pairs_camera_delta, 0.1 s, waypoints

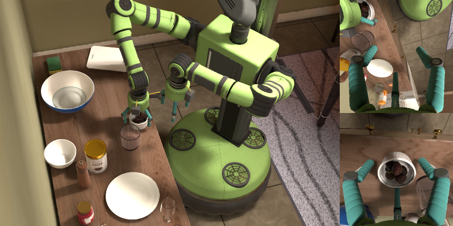R -128 23 1952, -5 63 78, 79 50 -35, 99. L 16 -13 1750, -8 62 78, 90 -28 32, 90. Camera 1560, 6 -63 -77

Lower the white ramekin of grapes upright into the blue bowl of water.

R: position x=+0 y=+0 z=+0 rotation rx=-0.4 ry=+0.0 rz=+0.0 grip=-30 | L: position x=-1 y=+0 z=+0 rotation rx=+0.0 ry=-0.2 rz=+0.8
